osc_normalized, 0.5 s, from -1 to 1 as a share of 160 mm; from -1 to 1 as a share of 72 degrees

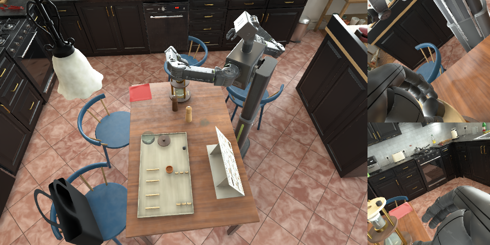R 301 -343 448, 8 86 -50, 100 -9 0, 27, tips 13 20 105, 18 59 106, 3 59 106, -11 60 102, -23 61 92. L 461 102 349, 0 0 -100, 74 67 0, 20, tips 12 -23 104, 21 -56 105, 5 -56 105, -8 -36 47, -18 -35 43. Base. Camera -268 1220 1516, 32 -49 -81, -84 -55 0

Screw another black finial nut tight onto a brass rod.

[-0.001, 0.005, 0.002, 0.000, 0.000, 0.000, 0.33, 0.000, 0.000, 0.000, 0.000, 0.000, 0.000, 0.000, 0.000, 0.000, 0.000, 0.000, 0.000, 0.000, 0.000, 0.000, -0.003, 0.005, 0.002, 0.001, -0.001, 0.729, 0.27, -0.002, 0.033, 0.005, -0.004, -0.029, 0.001, 0.000, -0.029, 0.001, 0.000, 0.000, 0.000, 0.000, 0.000, 0.000, 0.000, 0.000, 0.000]
